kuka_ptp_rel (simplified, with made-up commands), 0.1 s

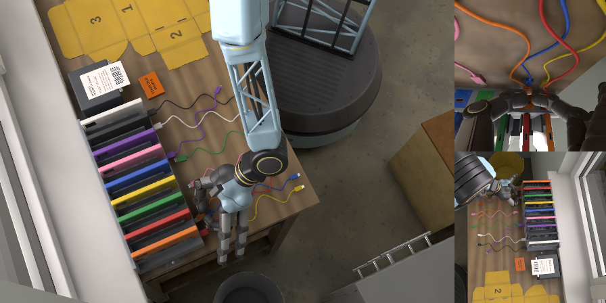R joints 15 64 25 103 59 -45 -126, 827 -54 767, 51 -36 -78, 62 79 4, 4, tips 0 -15 158, 30 125 157, 0 12 160, -30 124 157. Torso joints 563. Camera 1074 108 2052, -31 -13 -94, -38 92 0

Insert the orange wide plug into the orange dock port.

PTP_REL {A1 0.06, A2 -0.03, A3 -0.06, A4 -0.13, A5 0.06, A6 0.16, A7 -0.16}
GRIP(4.0)
